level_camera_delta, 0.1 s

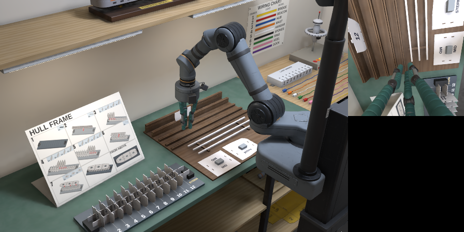R 59 1013 1562, 0 100 0, 97 0 -24, 18. Base. Camera 1125, 0 53 85, 100 -1 0

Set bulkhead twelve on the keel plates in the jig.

R500498538500518500499 B500500500
